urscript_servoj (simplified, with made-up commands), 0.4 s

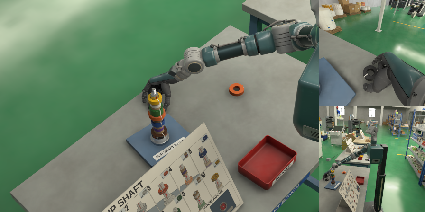R joints 43 34 -61 69 55 -30 44, 655 -101 15, 3 50 -87, 100 -7 -1, 47, tips 15 4 124, 15 90 125, 6 44 72, -10 40 63, -21 38 57. Torso joints 753. Base. Camera -86 976 1396, 38 -57 -73, -87 -48 -8
servoj([0.7507, 0.5942, -1.0655, 1.2097, 0.9636, -0.5234, 0.7612])
rq_move(129)
set_thumb([0.015, 0.004, 0.124])
set_index([0.015, 0.090, 0.125])
set_middle([0.006, 0.044, 0.072])
set_ring([-0.010, 0.040, 0.063])
set_little([-0.021, 0.038, 0.057])
set_torso([0.753])
set_base([0.000, 0.000, 0.0000])

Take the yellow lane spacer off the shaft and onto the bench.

servoj([0.7854, 0.6884, -1.0159, 1.4777, 0.9097, -0.7077, 0.8864])
rq_move(199)
set_thumb([0.015, 0.019, 0.124])
set_index([0.016, 0.076, 0.125])
set_ring([-0.010, 0.040, 0.064])
set_little([-0.021, 0.039, 0.058])
set_base([0.000, 0.000, -0.0003])
